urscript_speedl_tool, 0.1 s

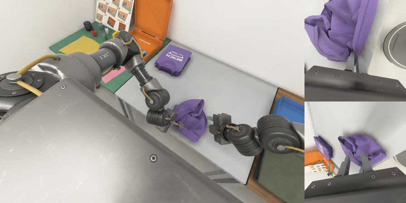R 265 579 237, -9 79 60, 10 61 -79, 32. L 111 690 280, 42 88 23, -54 45 -71, 8. Base. Camera 717, 0 86 52, 100 0 0

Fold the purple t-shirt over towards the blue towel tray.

speedl(in_tool([0.057, -0.034, 0.039, 0.25, -0.40, -0.43]), a=5) # right
rq_move(180) # right
speedl(in_tool([0.000, 0.000, 0.000, 0.00, 0.00, 0.00]), a=5) # left
rq_move(255) # left
set_base([0.000, 0.000, 0.00])
